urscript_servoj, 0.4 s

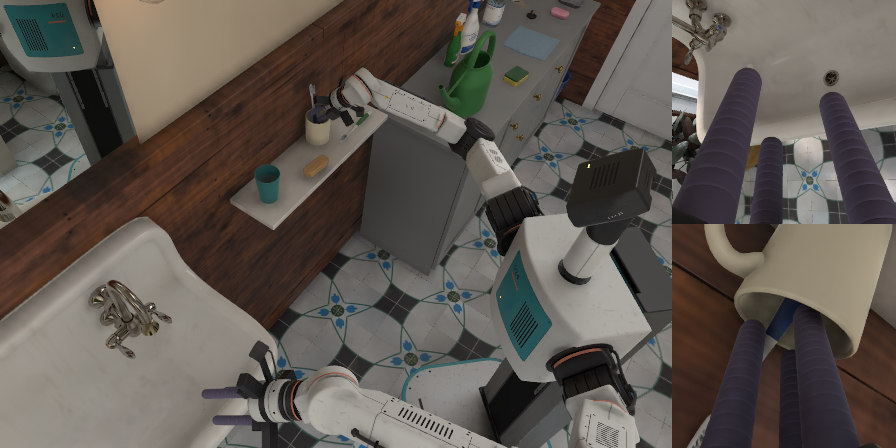R joints 149 109 58 101 21 101 99, 496 -781 1102, 46 -46 -76, -46 60 -65, 24. L joints 141 37 45 92 91 33 -6, 807 163 1270, 79 -29 -53, -56 -70 -45, 46. Torso joints 744. Camera 699 531 2243, -13 -60 -79, -99 16 5
servoj([2.5979, 1.9027, 1.0203, 1.7670, 0.3732, 1.7701, 1.7218]) # right
rq_move(202) # right
servoj([2.4693, 0.6470, 0.7871, 1.6049, 1.5929, 0.5821, -0.1026]) # left
rq_move(154) # left
set_torso([0.744])

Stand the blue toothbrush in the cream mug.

servoj([2.5891, 1.9094, 1.0439, 1.7913, 0.3610, 1.8002, 1.7123]) # right
servoj([2.4700, 0.6479, 0.7869, 1.6058, 1.5927, 0.5820, -0.1025]) # left
